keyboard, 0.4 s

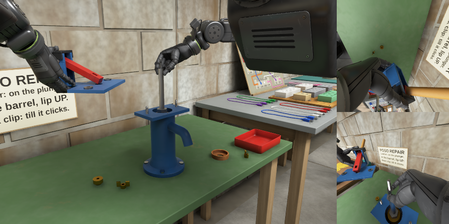R -22 94 788, -39 71 -59, -83 1 55, 2, tips 11 29 103, 14 51 104, 5 38 53, -9 35 47, -18 35 43. L -280 65 666, 15 7 99, -9 -99 8, 81, tips 13 10 103, 19 -95 102, 4 -94 105, -9 -96 100, -24 -82 89. Base. Camera 414, -1 27 96, 100 2 0

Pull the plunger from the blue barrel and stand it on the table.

R> d9 r54 w11 x2 thumb 1 0 -1 index 0 -1 -1 L> x3
